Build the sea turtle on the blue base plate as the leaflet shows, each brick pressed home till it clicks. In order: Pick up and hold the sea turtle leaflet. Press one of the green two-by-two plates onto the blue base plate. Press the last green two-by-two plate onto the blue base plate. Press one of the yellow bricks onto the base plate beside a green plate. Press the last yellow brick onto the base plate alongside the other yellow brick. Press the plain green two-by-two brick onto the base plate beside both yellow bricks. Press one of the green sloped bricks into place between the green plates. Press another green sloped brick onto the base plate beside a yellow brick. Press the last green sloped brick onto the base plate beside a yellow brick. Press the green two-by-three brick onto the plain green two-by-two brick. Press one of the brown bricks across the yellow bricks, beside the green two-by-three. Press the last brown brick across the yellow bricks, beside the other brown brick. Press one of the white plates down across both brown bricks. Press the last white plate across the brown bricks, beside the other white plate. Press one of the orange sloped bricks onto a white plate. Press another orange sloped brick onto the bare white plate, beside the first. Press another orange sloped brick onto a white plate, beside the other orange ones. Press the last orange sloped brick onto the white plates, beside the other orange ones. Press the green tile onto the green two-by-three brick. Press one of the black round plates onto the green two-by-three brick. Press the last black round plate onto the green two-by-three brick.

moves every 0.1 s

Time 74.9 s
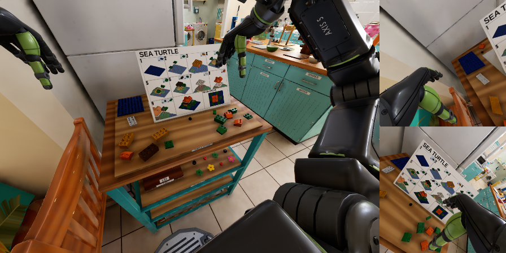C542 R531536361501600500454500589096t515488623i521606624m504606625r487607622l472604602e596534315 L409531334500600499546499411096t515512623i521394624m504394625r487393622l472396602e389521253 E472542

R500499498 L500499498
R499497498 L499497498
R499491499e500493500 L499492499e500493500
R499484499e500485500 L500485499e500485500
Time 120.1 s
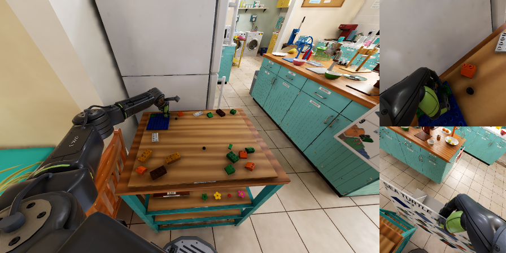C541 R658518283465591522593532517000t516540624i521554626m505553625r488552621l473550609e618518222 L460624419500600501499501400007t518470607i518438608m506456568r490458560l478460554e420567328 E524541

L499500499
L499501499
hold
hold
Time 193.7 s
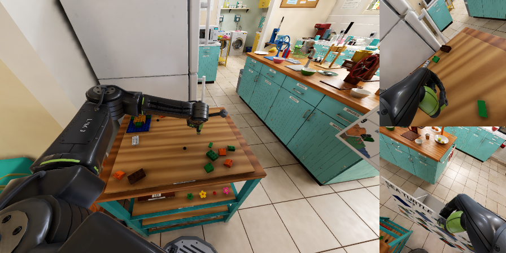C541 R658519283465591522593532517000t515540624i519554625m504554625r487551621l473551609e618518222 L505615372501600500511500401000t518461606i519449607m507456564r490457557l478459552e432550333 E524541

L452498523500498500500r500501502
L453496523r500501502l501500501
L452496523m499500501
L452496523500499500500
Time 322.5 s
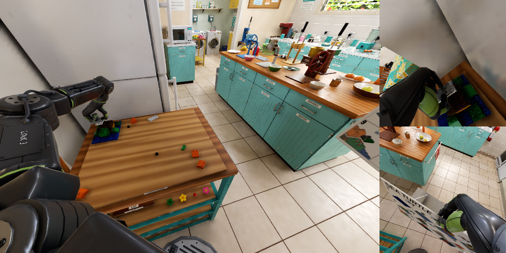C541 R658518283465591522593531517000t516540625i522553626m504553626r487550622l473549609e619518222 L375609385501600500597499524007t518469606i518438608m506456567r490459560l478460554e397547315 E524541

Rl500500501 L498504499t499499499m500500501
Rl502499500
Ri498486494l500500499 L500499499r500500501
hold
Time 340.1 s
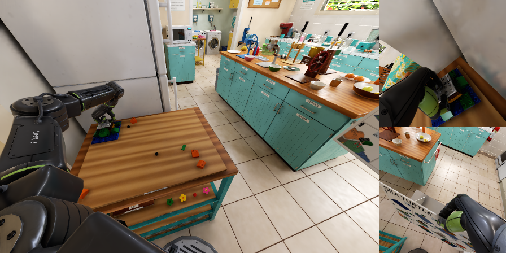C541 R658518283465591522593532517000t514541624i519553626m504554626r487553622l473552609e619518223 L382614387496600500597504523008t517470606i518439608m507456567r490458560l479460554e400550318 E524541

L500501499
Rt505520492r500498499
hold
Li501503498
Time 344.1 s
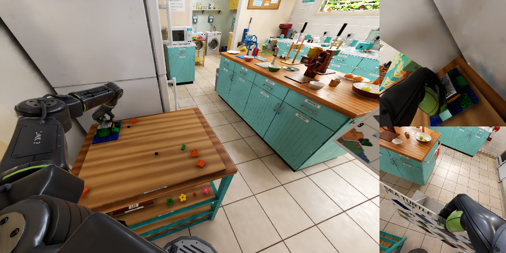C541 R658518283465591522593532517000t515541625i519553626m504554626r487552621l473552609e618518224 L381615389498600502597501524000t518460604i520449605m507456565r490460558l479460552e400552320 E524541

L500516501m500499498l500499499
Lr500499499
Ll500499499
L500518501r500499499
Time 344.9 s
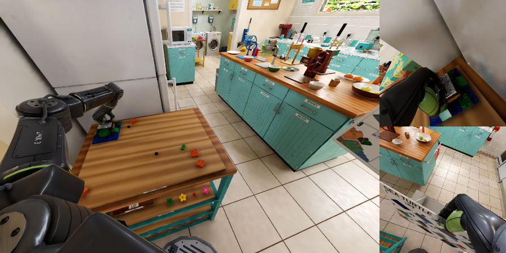C541 R658518284465591522593532517000t515541625i519553626m504554626r487553622l473552609e617518225 L381615390498600502597501524000t518460603i520449604m507455563r490457556l478458551e400552321 E524541

hold
L500521501
L498503503499500500500
hold
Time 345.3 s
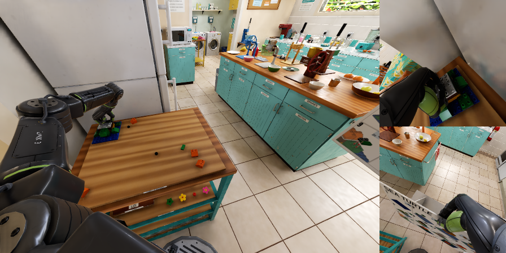C541 R658518284465591522593532517000t515541625i519553626m504554626r487553622l473552609e618518224 L381615390498600502597502524000t518460605i520450605m507455563r490457556l478458551e400552320 E524541

hold
Lt501493497
L500505499t501494497i501506498
L500503499
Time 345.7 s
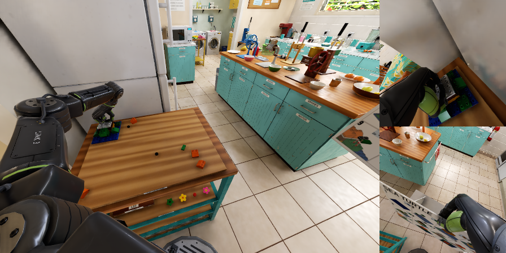C541 R658518283465591522593532517000t515541625i519553626m504554626r487553622l473552609e618518223 L381615389497600502597502524000t518460605i520450606m507455563r490457556l478458551e400551319 E524541

L499498499
L499489499t500493497
L499477499t501493497i499506497
L499472499
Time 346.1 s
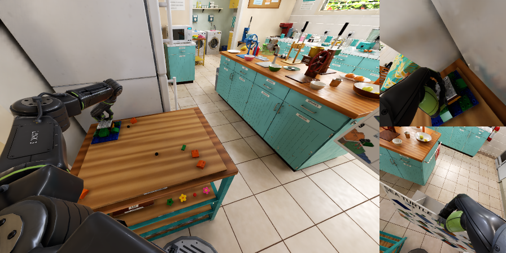C541 R658518283465591522593532517000t515541625i519553626m504554626r487553622l473552609e619517222 L381612389498600501597502524000t517460605i522451607m507455563r490457556l478458551e400550318 E524541

L500482498t501493496
Lt501492496
hold
hold
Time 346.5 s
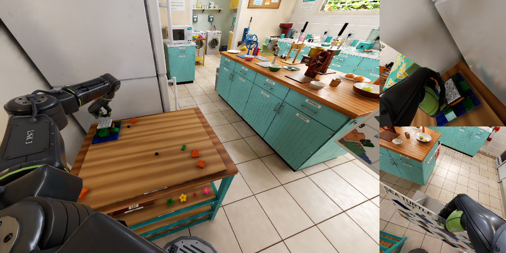C541 R658518283465591522593532517000t515541625i519553626m504554626r487553622l473552609e619518223 L381606389498600501597502524000t517460606i521451607m507455563r490457556l478458551e399549318 E524541

Lt501495498i499503498m500499498r499499498l500500499
Lt501499499i499500499m500499499r499500499
L503499501501502500500t500502500i499498500m500500501r500501501l500500501
Rt504520492r501498499 L508500504501504500500t500508500i499491501m500502507r501503503l501501503
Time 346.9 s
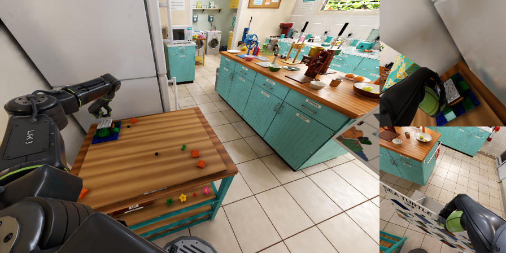C541 R658518283465591522593531517000t515541625i519553626m504554626r487553622l473552609e619518223 L382606389498600502597502523000t517461606i520449607m507455562r490457555l478458550e399549318 E524541

L511500506500509500500t500512501i499484501m500501508r501503507l501503505
L512501507500514500500t500512501i498484500m499501509r500501506l501502505
L513501507500517499500t500508501i498490500r500500504
L515501508500518499500t500503500m500500504r500500502l500500502
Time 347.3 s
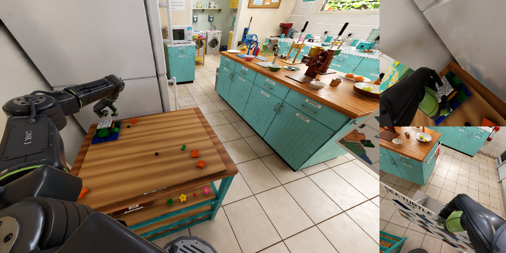C541 R658518283465591522593532517000t515541625i519553626m504554626r487553622l473552609e619518222 L386607392498600502600502508013t517473607i519433608m506456572r490460562l479460556e399549317 E524541

L516502509500518500500i499500500r500500502l500500502e499498499
L517502510500518500500e500497499
L517502510500518500500r500500502l500500502e500499500
L517502510500518500500r500500502
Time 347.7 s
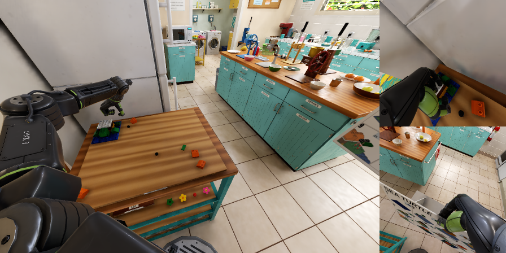C541 R658518283465591522593532517000t515541625i519553626m504554626r487553622l473552609e619518223 L394608397499600502597501478015t517474607i517432608m506456574r490460564l478460558e398548317 E524541

L517501510500518500500
L517502509500517500500
L517502509500517499500
L517502510500518499500
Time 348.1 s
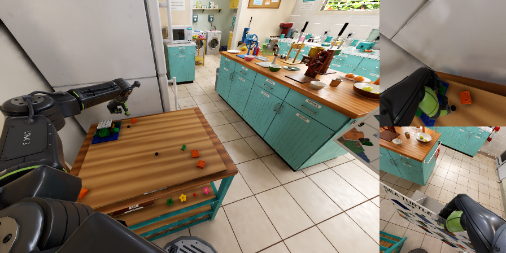C541 R658518283465591522593532517000t515541625i519553626m504554626r487553622l473552609e619518222 L402609402500600501588501453015t517475607i517432608m506456574r491460566l478460559e398549317 E524541

L515502509500518500500
L514502508500518500500
L512502506500515500500
L510502505500511500500e503499503
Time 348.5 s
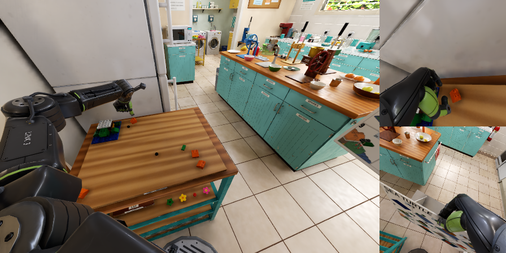C541 R658518283465591522593532517000t515541625i519553626m504554626r487553622l473552609e619518222 L408611405500600500573500432015t517475607i517432608m506456574r490460566l478460559e398549317 E524541

L508505504500507500500e504499503
L505508503e505501504
L502507501
hold
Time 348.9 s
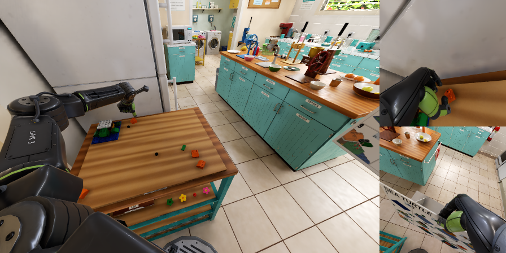C541 R658518283465591522593532517000t515541625i519553626m504554626r487553622l473552609e619518222 L411614407500600500569500427015t517475607i517432608m506456574r490460566l478460559e400550318 E524541

hold
L498507499
L498515499500499499500
L499518499
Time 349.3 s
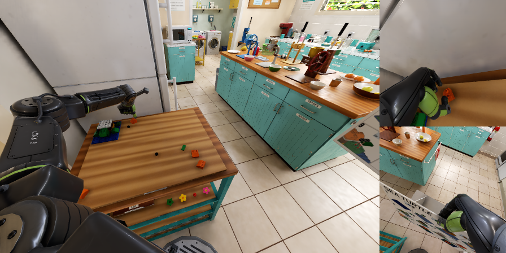C541 R658518283465591522593532517000t515541625i519553626m504554626r487553622l473552609e619518222 L411618407500600500569500428015t517475607i517432608m506456574r491460566l478460559e400551318 E524541

L499515499
L499511499
L499506499
hold
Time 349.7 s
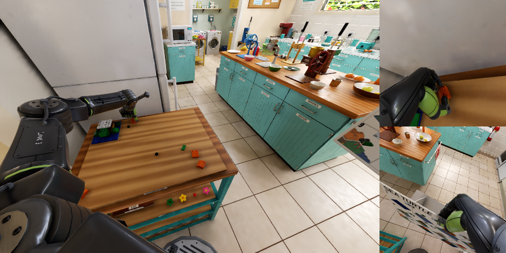C541 R658518283465591522593532517000t515541625i519553626m504554626r487553622l473552609e619518222 L411623407501600500569500428015t517475607i517432608m506456574r490460566l478460559e401553319 E524541

hold
Rt506520492m499497498
hold
Lt500495500i500505500
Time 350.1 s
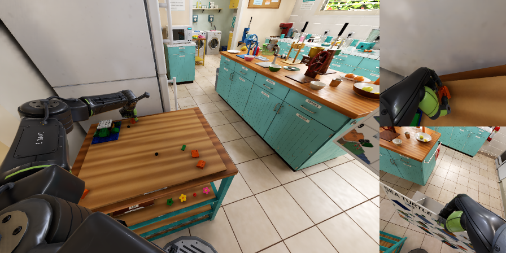C541 R658518283465591522593532517000t515541625i519553626m503554625r487553622l473552609e619518222 L411623407501600500569500428015t517475607i517432608m506456574r490460566l478460559e401553319 E524541

hold
Rt505520492m501498500r500498499 L500499499i500505500
Lt500500499i500501500
Li500503498m500500499
